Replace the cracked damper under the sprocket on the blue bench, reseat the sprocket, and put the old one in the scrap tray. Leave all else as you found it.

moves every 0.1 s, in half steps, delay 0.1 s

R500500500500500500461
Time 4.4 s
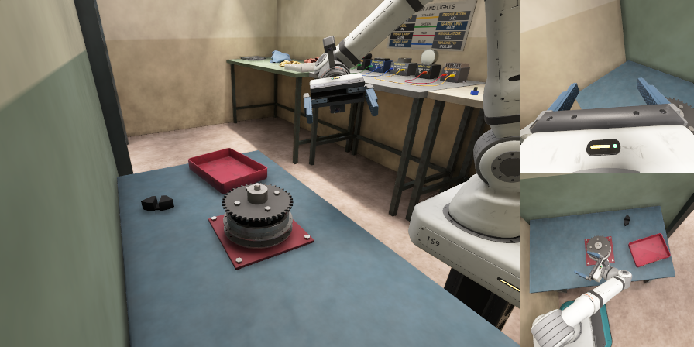C526 R541532382490526404402515514110e609460401

R494506501502504500500
R486518504506512501500
R473534506510522501500
R463548507514528500500
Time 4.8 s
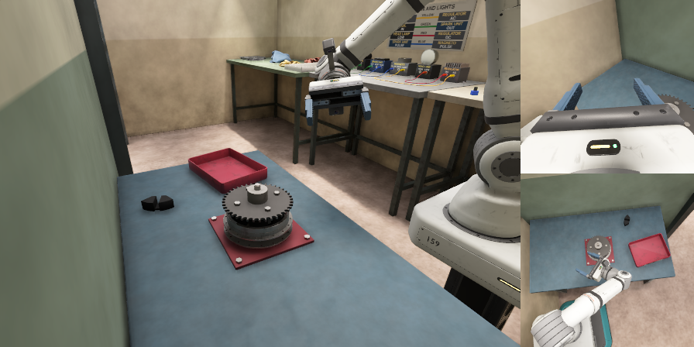C526 R539535382485528405403514520092e610460400

R457554510516532498500
R459552510520534497500
R461550512522532497500
R461550512521532495500
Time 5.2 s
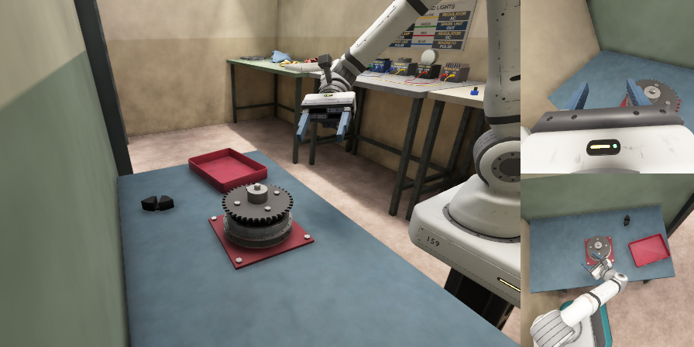C526 R530545384464540415410511543071e610460400

R460552514521532493500
R462552514523530495500
R460556514523528495500
R456562516523528493500
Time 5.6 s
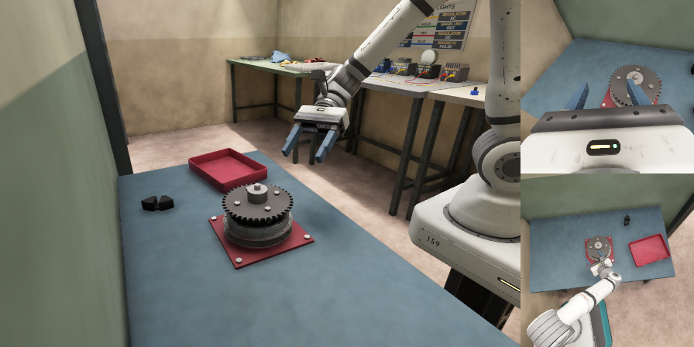C526 R520558387448555435424505565071e610460398

R460556514521524491500
R471540510515516494500
R485522506510508497500
hold
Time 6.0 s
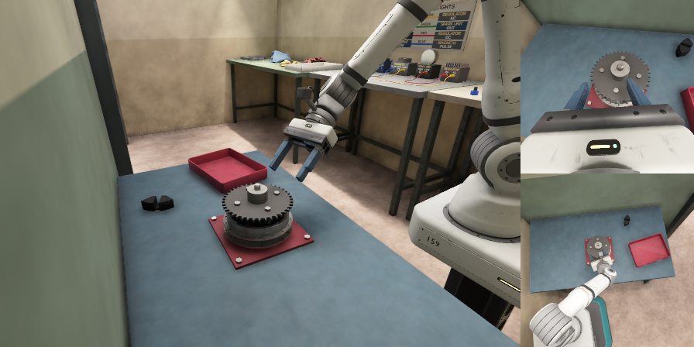C526 R514567389443564448433501574071e606461397

hold
hold
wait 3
R477508497500502502500
R455516494
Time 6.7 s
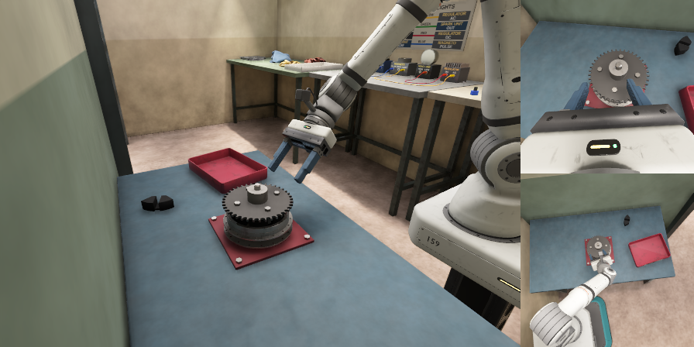C526 R514567389443564449433500574071e605461397

R442522490
R444524490
R454528486
R463532483500502500462
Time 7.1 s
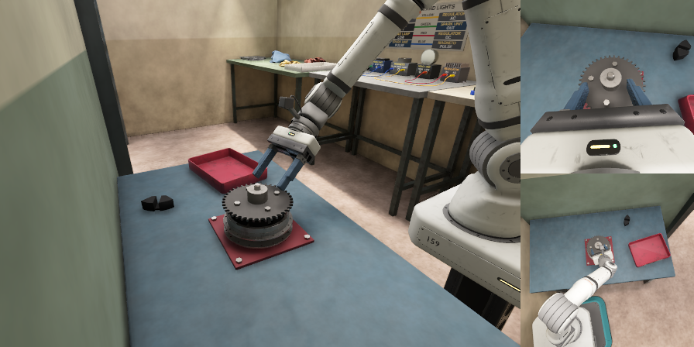C526 R503571388442564449434500575071e596464399

R473530482
R482526484
R489516492
hold
